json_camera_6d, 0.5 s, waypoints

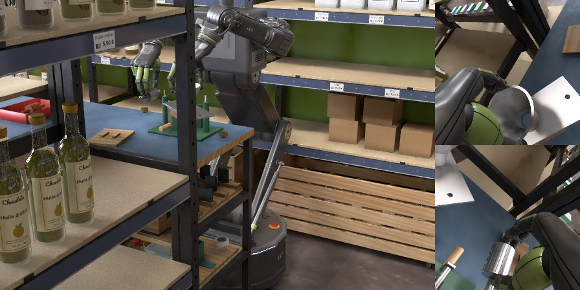R -217 -182 1918, 0 95 32, -42 30 -86, 43, tips 15 18 124, 24 76 125, 6 77 125, -10 43 56, -22 41 51. L -87 -168 1743, 1 94 33, 88 -17 45, 68, tips 14 -5 124, 23 -89 125, 6 -87 125, -10 -43 56, -22 -42 51. Base. Camera 607, -1 -95 -32
{"right": {"position": [-0.217, -0.182, 1.918], "rotation": [0.909, 0.136, -0.393, -0.416, 0.295, -0.860], "gripper": 0.043, "thumb": [0.015, 0.018, 0.124], "index": [0.024, 0.076, 0.125], "middle": [0.006, 0.077, 0.125], "ring": [-0.010, 0.043, 0.056], "little": [-0.022, 0.041, 0.051]}, "left": {"position": [-0.087, -0.168, 1.743], "rotation": [-0.483, -0.286, 0.827, 0.875, -0.167, 0.454], "gripper": 0.068, "thumb": [0.014, -0.005, 0.124], "index": [0.023, -0.089, 0.125], "middle": [0.006, -0.087, 0.125], "ring": [-0.010, -0.043, 0.056], "little": [-0.022, -0.042, 0.051]}, "base": [0.000, 0.000, 0.000]}

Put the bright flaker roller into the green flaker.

{"right": {"position": [-0.109, -0.213, 1.936], "rotation": [0.865, 0.164, -0.474, -0.502, 0.281, -0.818], "gripper": 0.029, "thumb": [0.021, 0.070, 0.101], "index": [0.021, 0.048, 0.117], "middle": [0.005, 0.049, 0.115], "ring": [-0.010, 0.043, 0.056], "little": [-0.021, 0.040, 0.052]}, "left": {"position": [-0.086, -0.170, 1.743], "rotation": [-0.483, -0.286, 0.827, 0.875, -0.166, 0.454], "gripper": 0.054, "thumb": [0.016, -0.040, 0.120], "index": [0.022, -0.071, 0.124], "middle": [0.006, -0.069, 0.121], "ring": [-0.010, -0.043, 0.056], "little": [-0.022, -0.042, 0.051]}, "base": [0.000, 0.000, 0.000]}
